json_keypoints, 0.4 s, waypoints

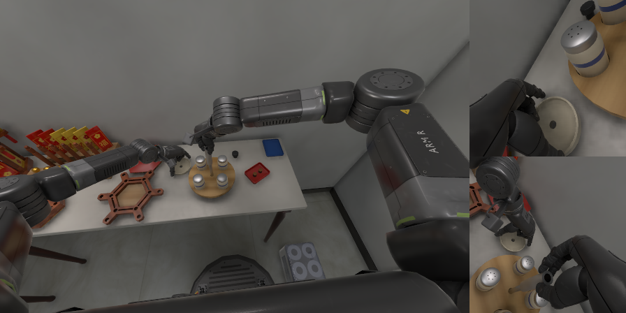R 475 49 212, 0 0 -100, 82 57 0, 13, tips 16 32 124, 24 59 125, 6 61 125, -10 43 56, -22 42 51. L 560 196 20, 0 0 -100, -82 58 0, 72, tips 15 12 123, 16 -105 124, 6 -44 75, -10 -40 66, -22 -39 60. Base. Head -6 50. Camera 74 -6 653, 63 -6 -78, -10 -99 0
{"right": {"points": [474.7, 49.3, 331.7, 461.0, 39.9, 211.7, 488.0, 58.7, 211.7], "thumb": [15.7, 32.4, 124.4], "index": [23.9, 59.2, 125.1], "middle": [6.2, 61.4, 125.4], "ring": [-9.6, 42.7, 56.0], "little": [-21.8, 41.5, 51.0]}, "left": {"points": [560.0, 195.4, 140.0, 522.7, 222.1, 20.0, 597.5, 169.3, 19.9], "thumb": [15.0, 11.9, 123.1], "index": [15.8, -105.5, 123.8], "middle": [6.5, -43.9, 74.5], "ring": [-10.1, -40.1, 66.1], "little": [-21.6, -38.7, 59.9]}, "base": [0.0, 0.0, 0.000], "head": [-0.100, 0.876]}

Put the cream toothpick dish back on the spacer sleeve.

{"right": {"points": [474.5, 48.6, 300.7, 465.8, 42.7, 180.7, 482.7, 54.5, 180.7], "thumb": [17.2, 47.1, 119.6], "index": [22.1, 52.2, 123.5], "middle": [5.9, 53.5, 122.3], "ring": [-9.7, 42.9, 55.8], "little": [-21.3, 40.9, 51.2]}, "left": {"points": [559.9, 196.4, 135.7, 522.6, 223.0, 15.7, 597.4, 170.2, 15.6], "thumb": [15.3, 11.6, 123.1], "index": [15.5, -105.0, 124.3], "middle": [6.5, -43.9, 74.6], "little": [-21.3, -38.7, 60.0]}, "head": [-0.099, 0.874]}
